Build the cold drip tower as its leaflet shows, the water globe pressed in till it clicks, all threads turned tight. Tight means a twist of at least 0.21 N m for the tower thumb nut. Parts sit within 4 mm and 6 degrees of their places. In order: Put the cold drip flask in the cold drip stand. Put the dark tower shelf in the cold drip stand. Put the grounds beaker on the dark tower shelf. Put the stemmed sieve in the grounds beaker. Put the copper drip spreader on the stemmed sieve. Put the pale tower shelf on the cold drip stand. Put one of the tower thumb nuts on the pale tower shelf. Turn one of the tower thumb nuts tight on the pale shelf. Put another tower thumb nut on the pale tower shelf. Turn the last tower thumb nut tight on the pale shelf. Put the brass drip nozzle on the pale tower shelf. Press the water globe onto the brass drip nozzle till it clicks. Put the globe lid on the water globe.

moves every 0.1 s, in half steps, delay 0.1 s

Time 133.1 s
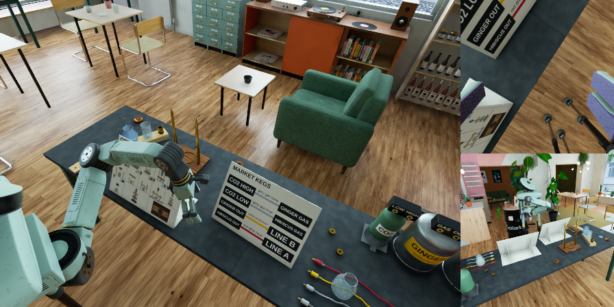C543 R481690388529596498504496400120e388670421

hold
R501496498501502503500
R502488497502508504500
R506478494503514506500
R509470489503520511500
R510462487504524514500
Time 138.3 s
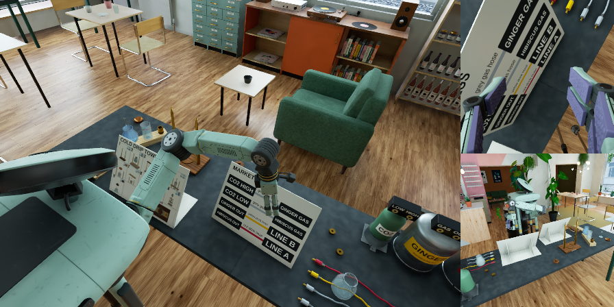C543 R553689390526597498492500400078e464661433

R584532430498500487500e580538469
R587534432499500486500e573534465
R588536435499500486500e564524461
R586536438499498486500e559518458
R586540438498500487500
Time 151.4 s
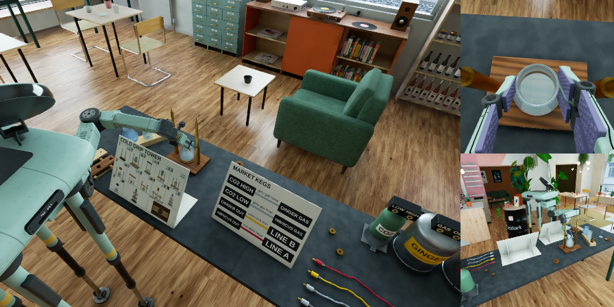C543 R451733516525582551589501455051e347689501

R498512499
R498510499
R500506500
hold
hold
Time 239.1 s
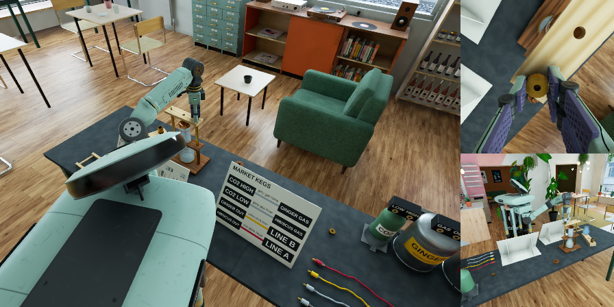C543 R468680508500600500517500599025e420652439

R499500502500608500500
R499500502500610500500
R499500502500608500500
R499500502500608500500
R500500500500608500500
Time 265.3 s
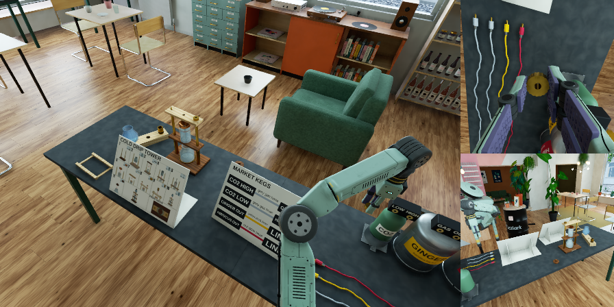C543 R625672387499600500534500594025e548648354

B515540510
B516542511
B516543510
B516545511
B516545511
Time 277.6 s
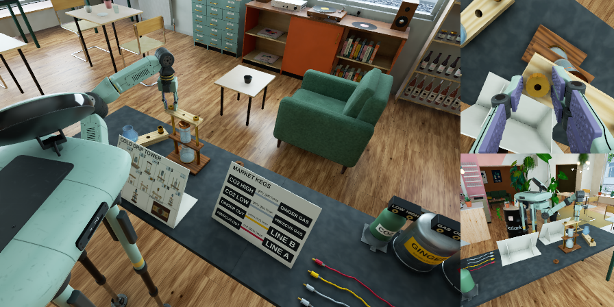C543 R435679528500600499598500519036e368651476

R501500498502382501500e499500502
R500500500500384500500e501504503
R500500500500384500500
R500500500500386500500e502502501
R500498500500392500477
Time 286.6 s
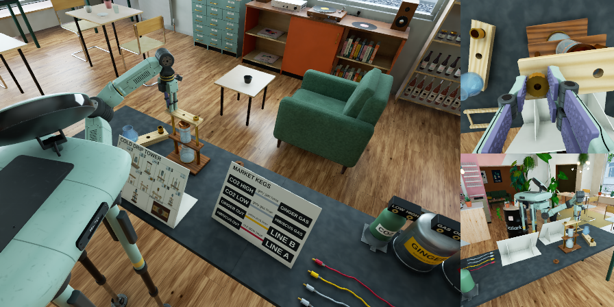C543 R435680528500600500565500424025e369660482

R502500501500610500500e501498498
R502500501500610500500e501496498
R502500501500610500500e502500501
R502500501498608499500e500500500
R502500501498608499500e501498498
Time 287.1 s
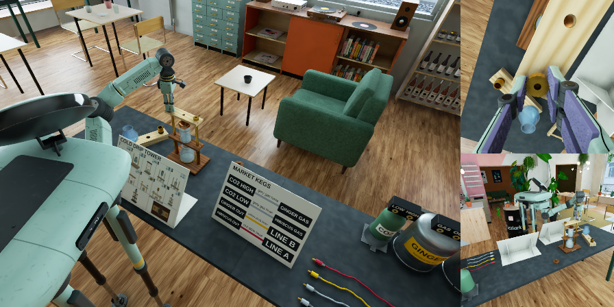C543 R435680528500600500473500404025e369659482

R502500501500608500500
R502500501500608500500e502502501
R503500499500610500500e501496498
R501500498500610500500e499496497
R501500498498610499500e500500500
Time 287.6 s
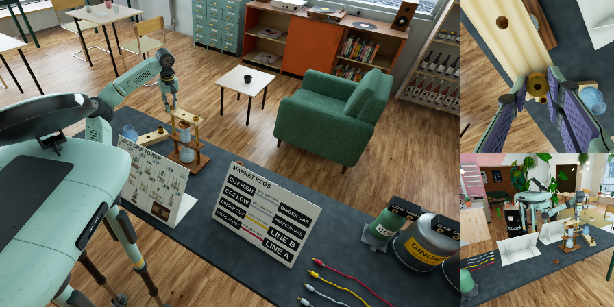C543 R435680528500600500402500478025e369659482

R501500498498608499500e500500500
R501500498500610500500e500500500
R501500498500604500511e500502500
R501500498498562499500
R500498500500514500500
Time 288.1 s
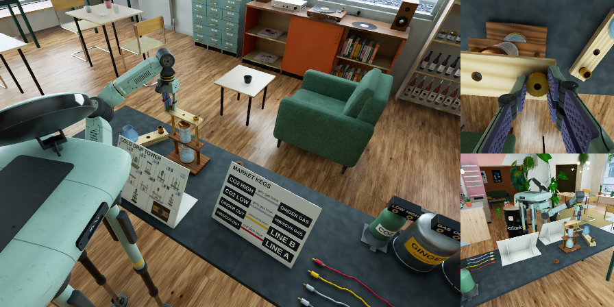C543 R435680528499600500418500557028e369660482

R499500502500456500500
R499500502500410500500
R500500500500388500500
R500500500500384500500
R500500500500384500500e495470481
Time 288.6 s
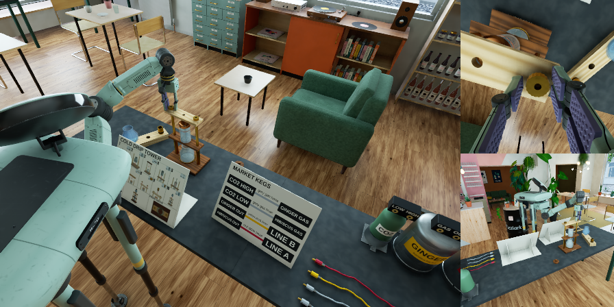C543 R435680528500600499400500501036e369656480

R499500502502384501500
R499498502502384501500
R500500500500384500500e499492495
R500500500500384500500e498498499
R500500500500382500500e498506503
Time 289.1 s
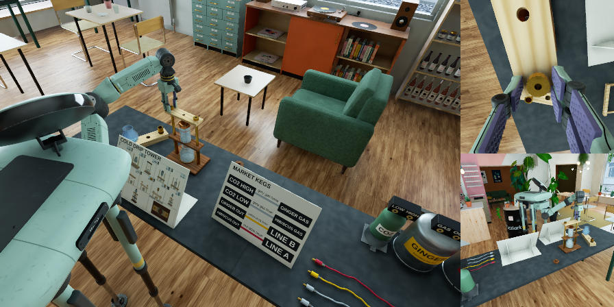C543 R435680528500600499449499414036e368651477

R500500500500382500500
R500500500500386500500e498502499
R497500501502386501500e497500498
R498500499500382500500e498506503
R498500499500384500500e499502502
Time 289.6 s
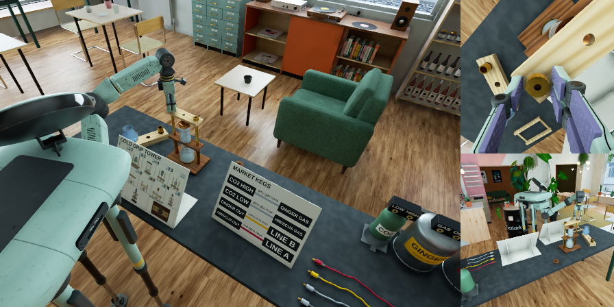C543 R435680528500600500549500413036e368651477

R500500500500384500500
R500500500500382500500e500498500
R500498500500384500500e501502503
R500500500500384500500e500506504
R500500500499384502500
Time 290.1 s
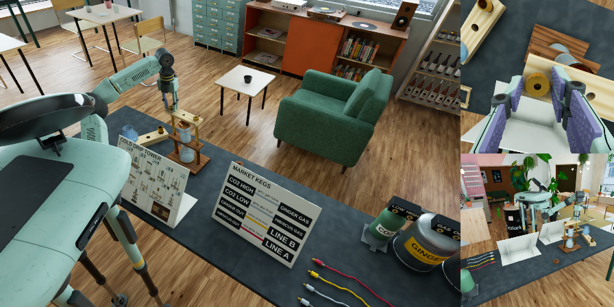C543 R435680528500600500600500498036e368651477

R501500498499384502500e499500497
R501500498500382500500e500498500
R501502498500382500500e498508503
R500500500500384500500e500500500
R500500500500382500500
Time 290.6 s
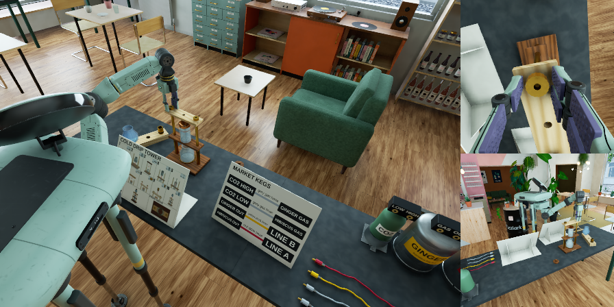C543 R435680527500600500551500586036e368651476

R500500500499392502477
R500500500499428502500e502488492
R500500500500470500500
R500500500
R500500500500500500500
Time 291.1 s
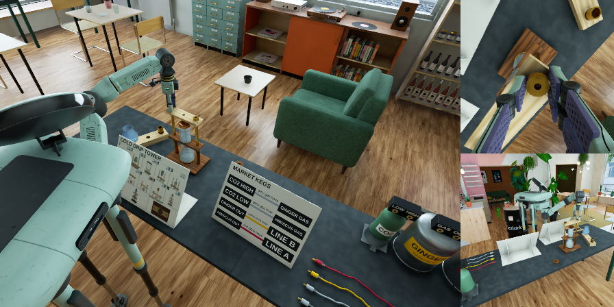C543 R435680528500600500490500600026e368648475

hold
hold
hold
hold
R500500500500542500500
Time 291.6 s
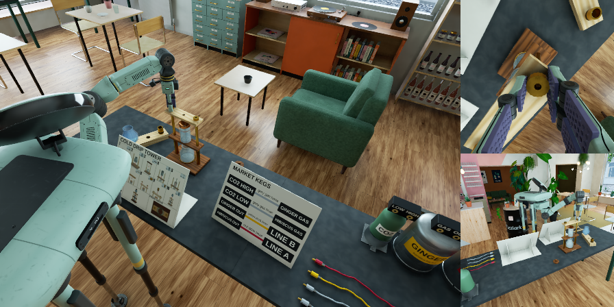C543 R435680528500600500490500600025e368648475

R500500500500584500500
R498500499500606500500
R499500502500606500500
R499500502500608500500
R499500502498608499500
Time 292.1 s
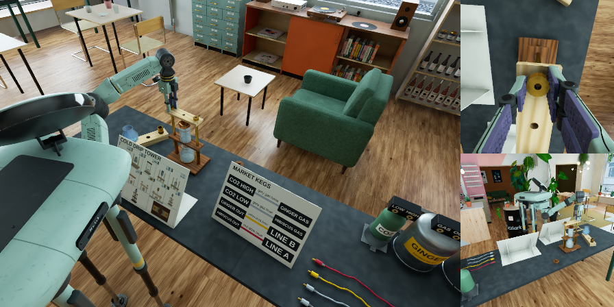C543 R435680527499600500562500579025e368654478

R499500502498608499500
R499500502500606500500e503528515
R499500502501608498500
R499500502499608497500
R501500503498608499500e500504500
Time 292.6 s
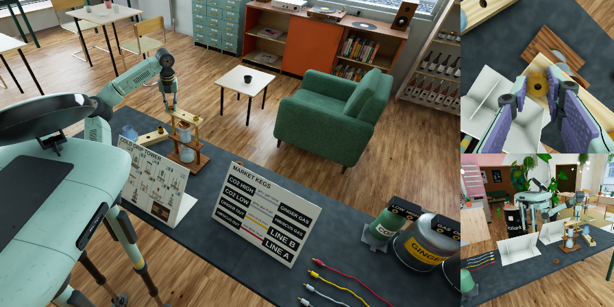C543 R435680528500600500600500495025e369660482

R502500501500608500500
R502500501501606498500e498498499
R502498501501608498500e500498500
R502498501500608500500e499498497
R502498501498606499500e501498498
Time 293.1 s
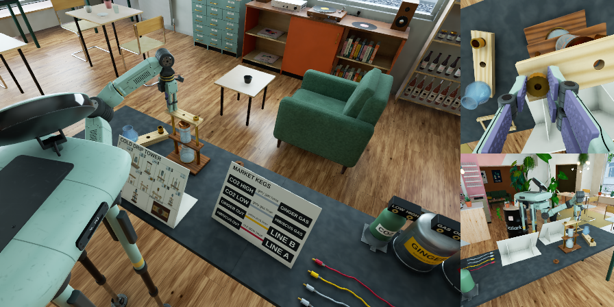C543 R435680528500600500553500415025e369660482

R502498501498608499500
R502498501498608499500e503502502
R502498501498608499500e501498498
R502498501498610499500e500494496
R500498500501610498500
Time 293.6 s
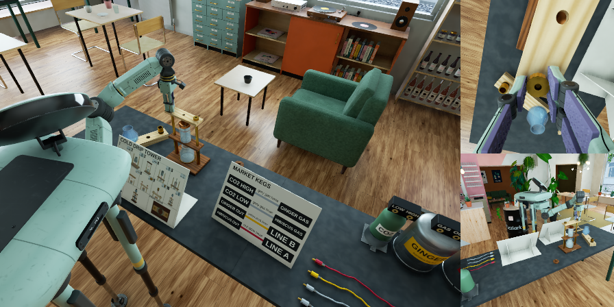C543 R435680528500600499453499412025e369659482

R500498500501610498500e501502503
R499498502500608500500e501498498
R501498503500602500500e501496498
R502498501500568500500
R500498500502528501500
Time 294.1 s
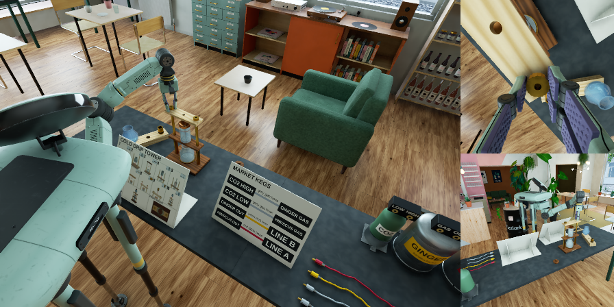C543 R435680528500600499403500474026e369660482

hold
hold
R500498500500520500500
R500498500500536500500e501498498
R500498500500530500500
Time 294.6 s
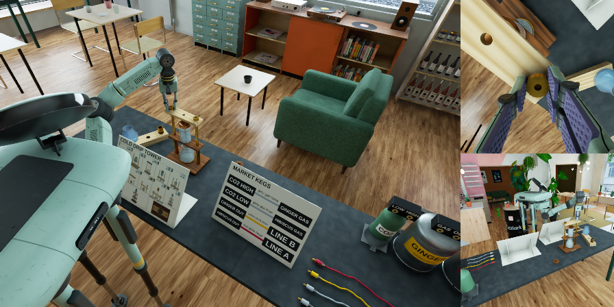C543 R435680528500600499401500488025e369660482

hold
hold
R501498503
R501498503501502498515
hold
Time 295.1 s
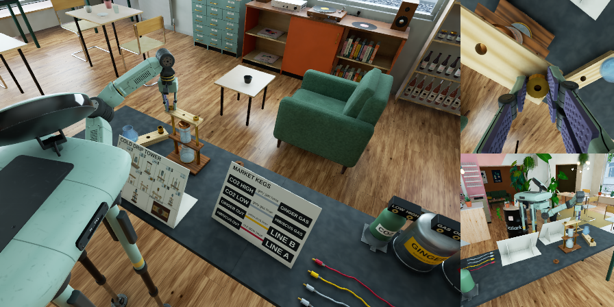C543 R435680527500600499400500497026e369660482

hold
hold
hold
hold
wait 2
R500482500e507482492
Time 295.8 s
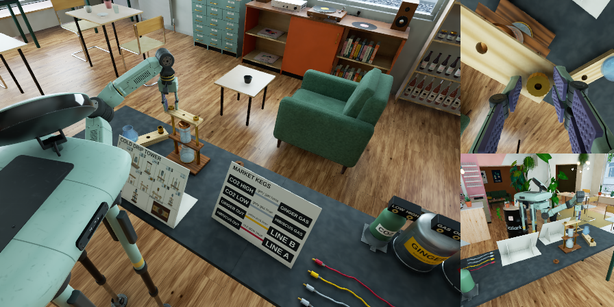C543 R435680528500600500400500498040e369660482

R499466502500498500500e511466485
R491454511499486497500e513462482
R481456526500470493518
R468472544499452486500
R459490555498440483500
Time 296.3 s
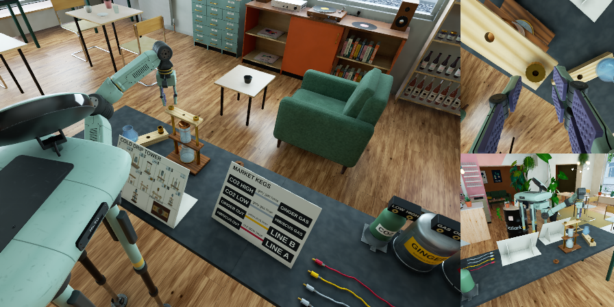C543 R433671531504600499402504483042e371653479

R457512556497438482500
R459526552497436482500
R461540549497436482500
R464546546499436481500
R468552544499436481500
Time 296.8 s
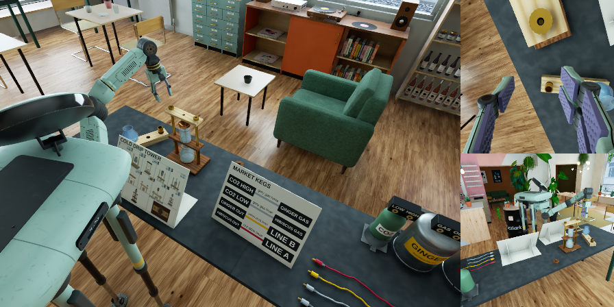C543 R422676545520598503428517433058e360659478

R468556539498436480500
R470560536497436482500
R474564533497436482500
R475564532498436483500
R476566530499436481500e447524479
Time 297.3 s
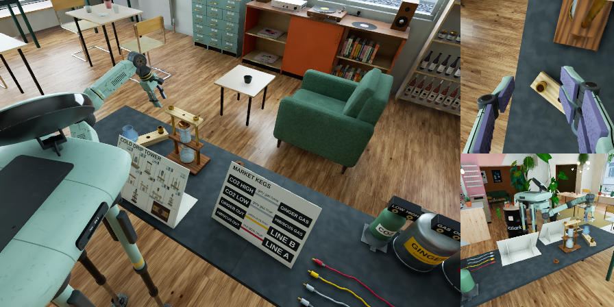C543 R414692555530594516480522405058e346667475

R477568528498436480500
R479566525498438480500
R480568523497436482500
R480570523497436482500
R483570522497436482500
